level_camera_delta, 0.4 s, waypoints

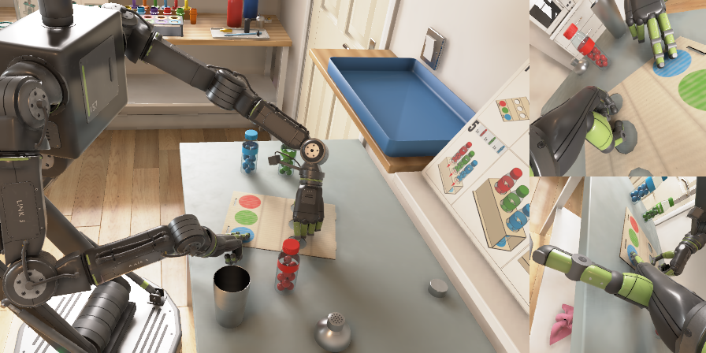R -19 872 837, 29 95 -10, 38 -2 92, 96, tips 123 4 33, 25 151 86, 2 159 94, -10 38 59, -28 36 54. L 161 854 965, 1 100 0, 11 0 99, 5, tips 18 -33 106, 18 -63 107, 6 -43 69, -10 -41 62, -22 -40 56. Base. Camera 1610, 5 57 82, 100 -9 0

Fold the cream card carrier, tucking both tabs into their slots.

R497516494489501506500t500500500i511490512m510492511r500500500l500500500 L501489501499500488495t501491496i502510496m500500499r500499499l501500499 B500500500
